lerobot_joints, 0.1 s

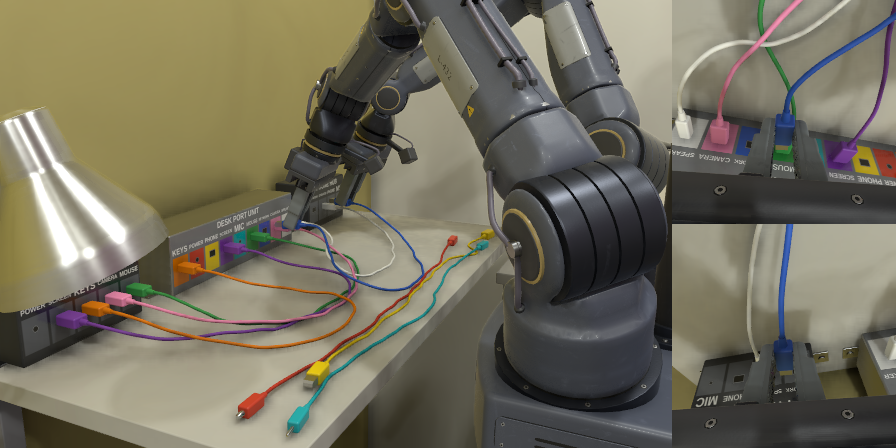R joints 21 27 12 99 -44 31 25, 553 -334 71, 42 -5 -91, 13 99 1, 15. L joints -48 61 -12 71 -29 51 66, 547 -124 74, 39 7 -92, -16 99 1, 15. Torso joints 537. Base. Camera -4 818 345, 43 -87 -25, -89 -45 0
{"right_j1.pos": 21.4, "right_j2.pos": 27.4, "right_j3.pos": 12.3, "right_j4.pos": 99.1, "right_j5.pos": -44.0, "right_j6.pos": 30.8, "right_j7.pos": 25.0, "right_grip.pos": 14, "left_j1.pos": -47.8, "left_j2.pos": 60.6, "left_j3.pos": -12.0, "left_j4.pos": 70.6, "left_j5.pos": -29.3, "left_j6.pos": 51.0, "left_j7.pos": 66.0, "left_grip.pos": 14, "t1.pos": 536.8, "forward.pos": 0.0, "left.pos": 0.0, "turn_left.pos": 0.0}

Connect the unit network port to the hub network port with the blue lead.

{"right_j1.pos": 23.4, "right_j2.pos": 30.5, "right_j3.pos": 14.6, "right_j4.pos": 96.2, "right_j5.pos": -43.3, "right_j6.pos": 30.5, "right_j7.pos": 18.5, "right_grip.pos": 0, "left_j1.pos": -45.4, "left_j2.pos": 64.2, "left_j3.pos": -9.4, "left_j4.pos": 65.4, "left_j5.pos": -29.7, "left_j6.pos": 49.8, "left_j7.pos": 59.4, "left_grip.pos": 0, "t1.pos": 536.8, "forward.pos": -0.2, "left.pos": -0.1, "turn_left.pos": 0.0}
